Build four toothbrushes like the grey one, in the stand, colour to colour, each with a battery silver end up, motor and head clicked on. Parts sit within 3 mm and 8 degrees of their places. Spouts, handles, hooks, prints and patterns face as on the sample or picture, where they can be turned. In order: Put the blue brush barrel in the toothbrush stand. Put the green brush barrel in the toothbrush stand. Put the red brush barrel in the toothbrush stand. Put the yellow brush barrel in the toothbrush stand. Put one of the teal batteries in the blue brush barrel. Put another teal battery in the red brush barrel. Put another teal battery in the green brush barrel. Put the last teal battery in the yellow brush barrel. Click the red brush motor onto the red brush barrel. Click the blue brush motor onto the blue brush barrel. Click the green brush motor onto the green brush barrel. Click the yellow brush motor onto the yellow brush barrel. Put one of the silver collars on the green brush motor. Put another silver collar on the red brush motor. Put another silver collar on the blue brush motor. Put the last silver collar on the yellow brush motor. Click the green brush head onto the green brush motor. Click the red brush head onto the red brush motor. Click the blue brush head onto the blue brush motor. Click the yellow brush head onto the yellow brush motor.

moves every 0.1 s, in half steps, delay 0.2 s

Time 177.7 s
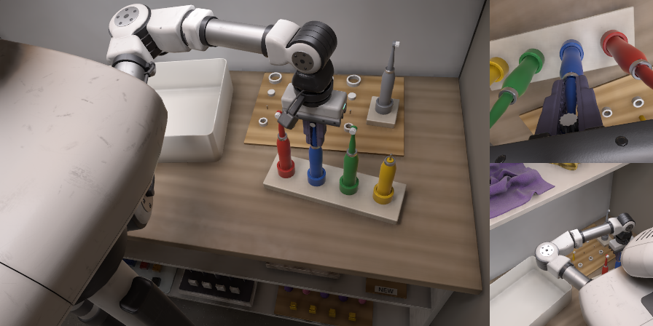C551 R511658388500600501409500541012e429606426

R499510502
R500498500
R500490500
R500488500
hold
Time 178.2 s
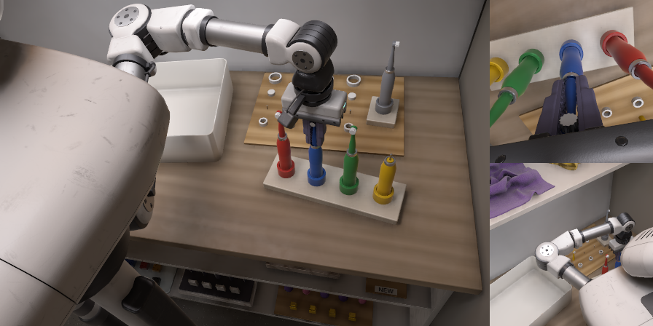C551 R511658388500600500409500541012e429605425

hold
hold
R500504500500498500500
R502510501500496500514
hold
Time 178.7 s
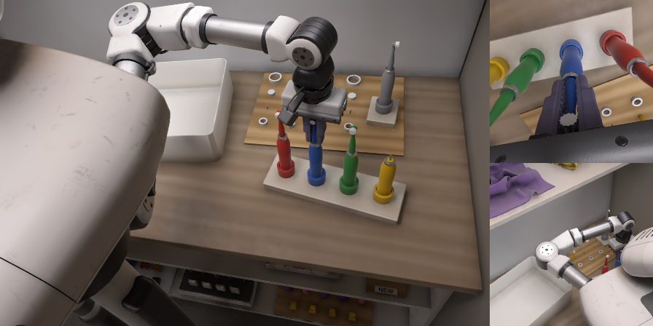C551 R511657388500600500409500541012e429605425

R502504501
hold
hold
hold
hold
